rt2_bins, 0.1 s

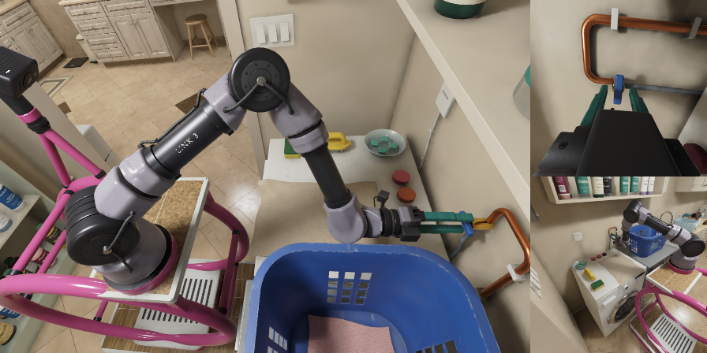R 989 0 1050, 100 0 0, 0 0 -100, 40. Camera 653 -345 1639, -16 63 -76, 99 9 -13

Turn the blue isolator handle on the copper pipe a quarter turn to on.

0 128 128 128 128 128 128 255
